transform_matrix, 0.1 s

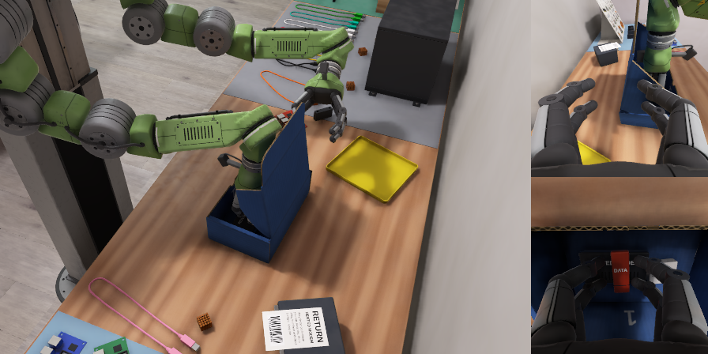R 502 -17 38, -4 0 -100, -3 100 0, 40, tips 18 -28 147, 18 28 147, -18 26 146, -18 -28 146. L 578 151 182, 19 -91 -37, -98 -16 -10, 59, tips 19 32 145, 18 -43 147, -18 -42 147, -18 43 146. Base. Camera 827 -660 891, -29 63 -72, 90 44 3
right matrix: -0.999 -0.029 -0.036 0.502 -0.029 1.000 -0.001 -0.017 0.036 0.000 -0.999 0.038; gripper: 0.040; thumb: 0.018 -0.028 0.147; index: 0.018 0.028 0.147; middle: -0.018 0.026 0.146; ring: -0.018 -0.028 0.146
left matrix: -0.033 -0.981 0.192 0.578 -0.387 -0.164 -0.907 0.151 0.922 -0.104 -0.374 0.182; gripper: 0.059; thumb: 0.019 0.032 0.145; index: 0.018 -0.043 0.147; middle: -0.018 -0.042 0.147; ring: -0.018 0.043 0.146
base: 0.000 0.000 0.000

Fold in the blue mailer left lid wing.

right matrix: -0.997 -0.029 -0.071 0.499 -0.029 1.000 -0.002 -0.019 0.071 0.000 -0.997 0.023; middle: -0.018 0.033 0.149; ring: -0.018 -0.029 0.149
left matrix: -0.058 -0.978 0.198 0.568 -0.351 -0.166 -0.922 0.123 0.935 -0.123 -0.334 0.180; gripper: 0.053; thumb: 0.019 0.030 0.147; index: 0.018 -0.038 0.147; middle: -0.018 -0.037 0.147; ring: -0.018 0.038 0.146
